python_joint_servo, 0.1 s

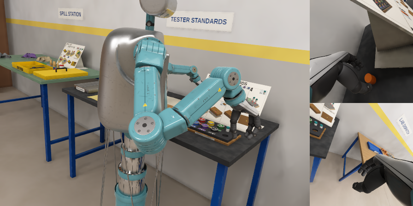R joints -4 52 23 136 59 -89 14, 363 -358 223, 0 0 -100, 98 20 0, 34, tips 15 23 125, 21 71 126, 4 72 125. L joints 28 56 -8 51 77 -55 -41, 476 612 67, 0 0 -100, -100 9 0, 56, tips 15 -11 124, 21 -82 125, 4 -82 125. Torso joints 398. Base. Camera 15 -1093 548, 6 95 -30, 100 -4 8
right.servo_j([-0.076, 0.903, 0.407, 2.382, 1.023, -1.547, 0.253])
right.gripper.move(0.034)
right.move_thumb(0.015, 0.023, 0.125)
right.move_index(0.021, 0.071, 0.126)
right.move_middle(0.004, 0.072, 0.125)
left.servo_j([0.486, 0.979, -0.140, 0.893, 1.353, -0.961, -0.721])
left.gripper.move(0.056)
left.move_thumb(0.015, -0.011, 0.124)
left.move_index(0.021, -0.082, 0.125)
left.move_middle(0.004, -0.082, 0.125)
torso.move(0.398)
base.move(0.000, 0.000, 0.000)

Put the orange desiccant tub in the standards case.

right.move_thumb(0.015, 0.022, 0.125)
left.servo_j([0.488, 0.973, -0.140, 0.882, 1.353, -0.956, -0.730])
left.move_index(0.021, -0.083, 0.125)
